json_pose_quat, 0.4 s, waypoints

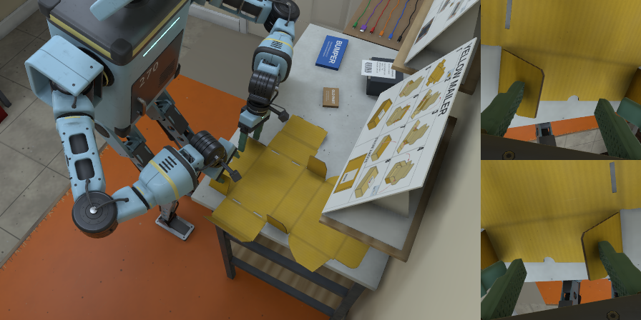R 395 -122 893, 4 35 -94, -10 -93 -35, 79. L 405 -6 891, -5 -36 -93, -10 -93 36, 77. Base. Camera 781 -650 1951, -29 45 -84, 87 48 -4
{"right": {"position": [0.395, -0.122, 0.893], "rotation": [0.178, -0.983, 0.054, -0.010], "gripper": 0.079}, "left": {"position": [0.405, -0.006, 0.891], "rotation": [0.182, 0.982, -0.056, -0.015], "gripper": 0.077}, "base": [0.000, 0.000, 0.000]}

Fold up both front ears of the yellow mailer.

{"right": {"position": [0.399, -0.113, 0.879], "rotation": [0.261, -0.964, 0.042, -0.020], "gripper": 0.090}, "left": {"position": [0.405, -0.017, 0.881], "rotation": [0.270, 0.961, -0.066, -0.017], "gripper": 0.088}}
